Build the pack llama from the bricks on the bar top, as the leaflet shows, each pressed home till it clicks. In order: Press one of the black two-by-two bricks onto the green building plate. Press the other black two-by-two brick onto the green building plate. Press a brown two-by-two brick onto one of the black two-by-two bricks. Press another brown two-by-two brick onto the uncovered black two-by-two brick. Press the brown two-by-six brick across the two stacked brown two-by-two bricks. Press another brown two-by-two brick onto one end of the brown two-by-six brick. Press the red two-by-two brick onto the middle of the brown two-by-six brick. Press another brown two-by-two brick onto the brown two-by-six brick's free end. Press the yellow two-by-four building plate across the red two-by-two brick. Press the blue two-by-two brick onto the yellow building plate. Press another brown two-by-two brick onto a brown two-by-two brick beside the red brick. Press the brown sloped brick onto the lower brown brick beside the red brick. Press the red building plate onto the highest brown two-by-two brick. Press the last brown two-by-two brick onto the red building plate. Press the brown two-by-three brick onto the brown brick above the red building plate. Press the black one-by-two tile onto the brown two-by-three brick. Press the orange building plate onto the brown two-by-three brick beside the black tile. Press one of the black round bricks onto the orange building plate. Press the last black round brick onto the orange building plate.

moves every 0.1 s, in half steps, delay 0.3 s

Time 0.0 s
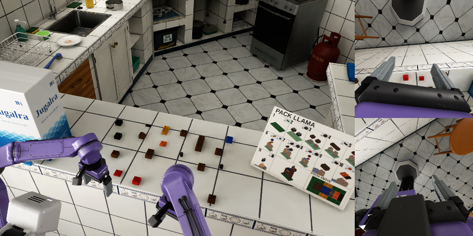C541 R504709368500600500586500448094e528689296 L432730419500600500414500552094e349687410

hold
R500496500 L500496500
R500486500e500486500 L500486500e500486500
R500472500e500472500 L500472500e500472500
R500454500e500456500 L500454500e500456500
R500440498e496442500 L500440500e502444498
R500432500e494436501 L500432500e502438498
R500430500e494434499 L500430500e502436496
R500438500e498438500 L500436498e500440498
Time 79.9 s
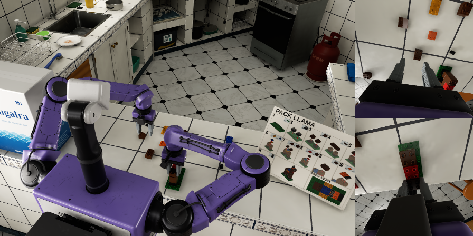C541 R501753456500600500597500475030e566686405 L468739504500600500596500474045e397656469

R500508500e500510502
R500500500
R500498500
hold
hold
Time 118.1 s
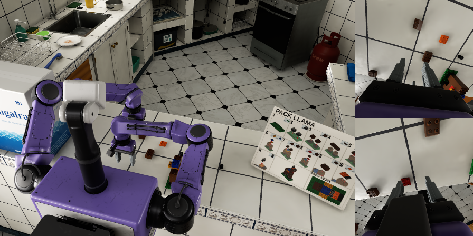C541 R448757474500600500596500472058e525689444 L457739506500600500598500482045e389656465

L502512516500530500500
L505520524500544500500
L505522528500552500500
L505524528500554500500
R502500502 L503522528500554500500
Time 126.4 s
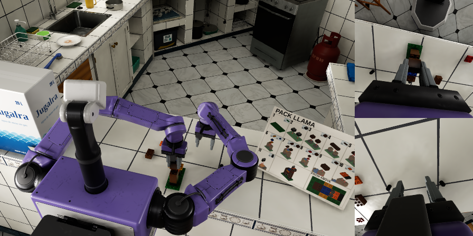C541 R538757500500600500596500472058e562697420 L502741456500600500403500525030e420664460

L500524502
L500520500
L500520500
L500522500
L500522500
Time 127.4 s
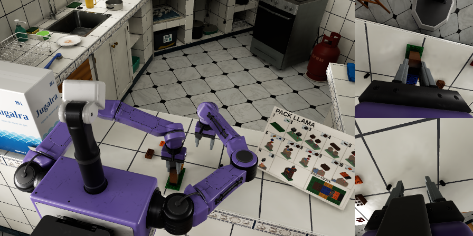C541 R538756500500600500596500472058e562697420 L501749456501600500403501524030e422668462

hold
hold
hold
hold
L500498500500500500515
hold
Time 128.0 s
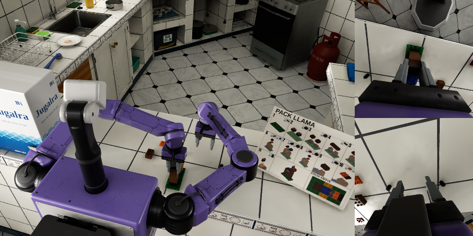C541 R538757500500600500596500472058e562697420 L501749456500600500403500524030e422668462

hold
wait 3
L498478500
L496458500500500500513
L484442504500496500500e479466490
L469444508500490500500
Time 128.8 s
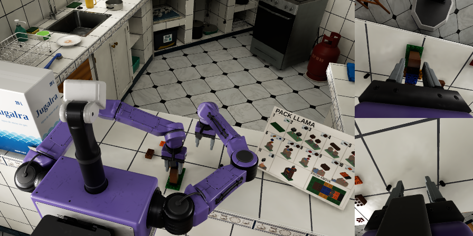C541 R538757500500600500596500472058e562697420 L502749456500600500403500524045e422668462

L451460514500476500500
L442478517500464500500
L436494520500452500500
L434504520500448502500
L434510520500446502500
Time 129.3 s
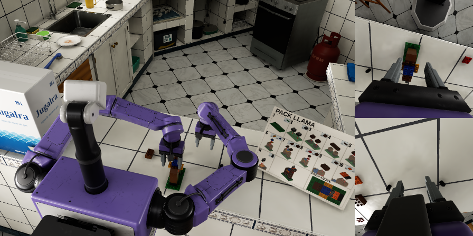C541 R538757500500600500596500472058e562697420 L498740457500600500402500520058e417663461

L434510520500446502500
L434512520500446500500
L434510520500446500500
L434510520500446500500e442486505
L434510520500446500500e444486503
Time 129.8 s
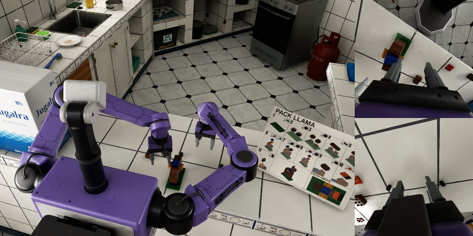C541 R538757500500600500596500472058e562697420 L487740461500600500400500491058e406659464

L434510520498446500500e444486501
L434512518498446500500
L434510520500446500500
L434512520500446500500
L434510520500448500500
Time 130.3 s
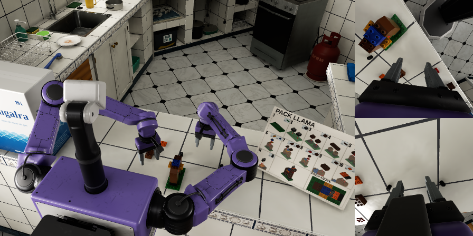C541 R538757500500600500596500472058e562697420 L474742465500600500411500454058e395657465

L434512520500446500500
L434510520500446502500
L434512520500446502500
L434510520500446502500
R496500498 L434510520500448500500
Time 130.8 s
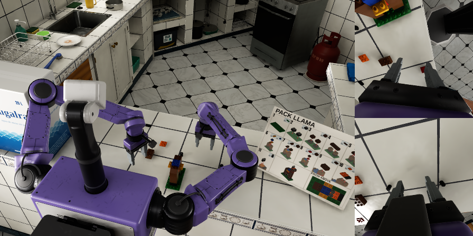C541 R538757500500600500596500472058e562697420 L461744469501600500432500426058e384656465

R479500492 L434510518500446500500
R454502485 L434510518500446500500
R419502475e496500504 L434510520500446500500
R387504467 L434512520500446500500
R364504460 L434510520500446500500
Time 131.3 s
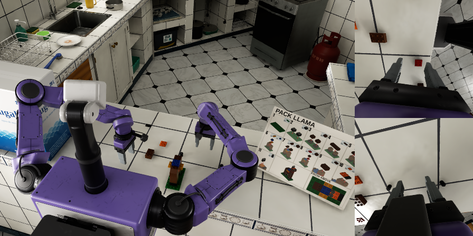C541 R537757500500600500596500472058e562697420 L449747472500600500462500407058e373656463

R354504457e477488525 L434512520500446500500
R351504453e472490532 L434510520500446502500e451502478
R349506453e464492536 L434512520500448502500e453502475
R349506453e457490541 L434510520500448502500e453502475
R349506453e447490547 L434510518500446500500e451506476
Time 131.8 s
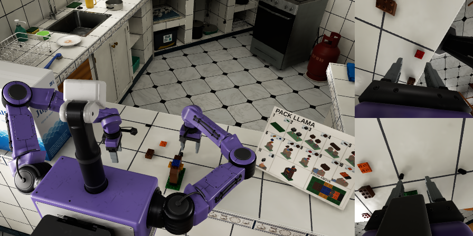C541 R518757495501600500596499472058e560696422 L437749476501600500497500400058e362657461

R349506453e438488552 L434510520500446500500
R349504453e430486553 L434510520500446500500
R349506453e422490554 L434512520500446500500
R349506453500500502500e414490552 L434512518500446500500
R349506453e409490549 L434510520500446500500
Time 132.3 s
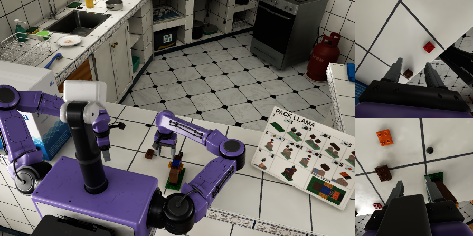C541 R489758486501600500596499472058e551694430 L424751480500600500531500405058e353658456

R349506453e403492546 L434510520500446502500
R352504455e394494543 L434510520500446502500
R356504457e392498537 L436512520500446502500
R377504462e403498528 L436512520500446500500
R404502469e422502519 L436512520500448500500
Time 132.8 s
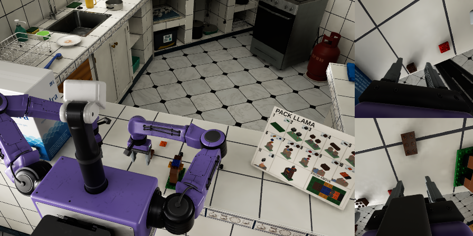C541 R461760477500600500596500472058e535691440 L412753484501600500562500422058e343661451

R439502479e451500510 L436510520500446500500
L436510520500448500500
L440510517500450502500
L446510516500454502500
L461506511500468502500
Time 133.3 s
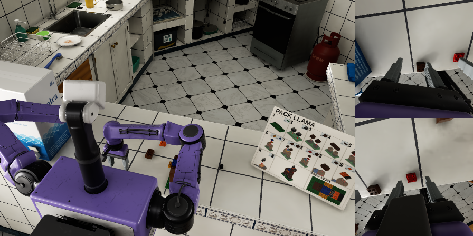C541 R439760471500600500596500472058e518691446 L399755488501600500585499448058e335665445

hold
L490500503500492500500
L498500500
hold
hold
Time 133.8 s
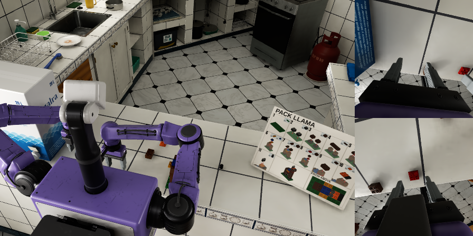C541 R437760470500600500596500472058e516691446 L390756490500600500596500473058e330668441

R500512502500500500492
R500528502500500500488
R500544502
R502552502e495534505
R502552502
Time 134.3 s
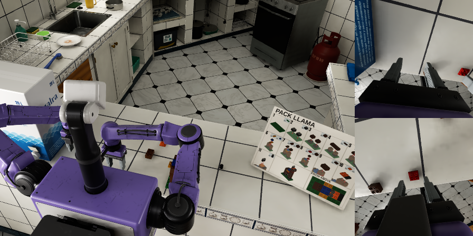C541 R437761470500600500596500472050e517691446 L390756491500600500597500474058e330668441

R502544500
R500530500
R500516500
hold
R500502500500498500460
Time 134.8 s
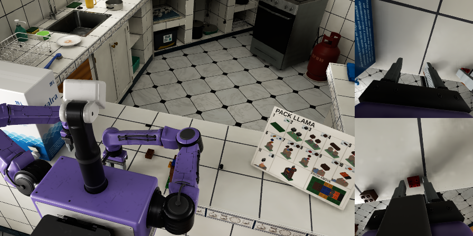C541 R438770471500600500596500472046e516696446 L390756491500600500597500474058e330668441

R500500500500498500460
R500500500500500500460
R500500500500500500500
R500500500500500500460
R502500500500500500490
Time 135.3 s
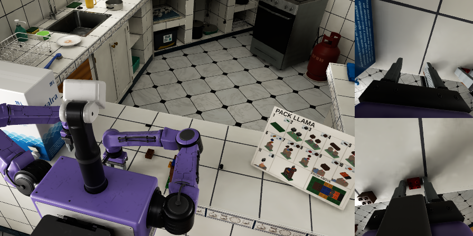C541 R437771471500600500596500473046e516697446 L390756491500600500597500474058e330668441

R502500500500500500490
R502500500500500500490
hold
R500500500
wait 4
R500480500
R502460500e508478497
R516434500e521464493
R534418500e541456487
R566416500e564454480
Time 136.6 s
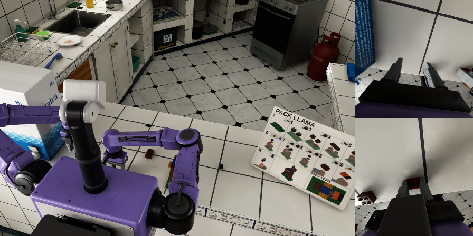C541 R438771471500600500596500473031e516697446 L390756491500600500597500474058e330668441

R597422503e591456469
R619432504e608464459
R631440505500498498500e613470450
R635444504e608476445
R637444502e605478437
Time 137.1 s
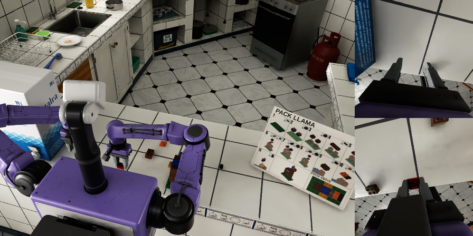C541 R445757471500600500596501473031e524689444 L389756491500600500597500474058e330668441

R637444502498498498500e601482432
R637446502e596486426
R637448504498498500500e590490423
R637452504e581494422
R623462504500498500500e570500427
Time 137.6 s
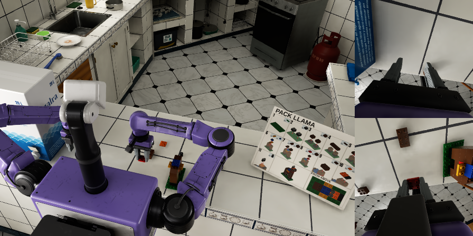C541 R470746472500600501596500474031e545685434 L390756491500600500597500474058e330668441

R607474501500498498500
R583486500
R564496500
R553506502
R547514503
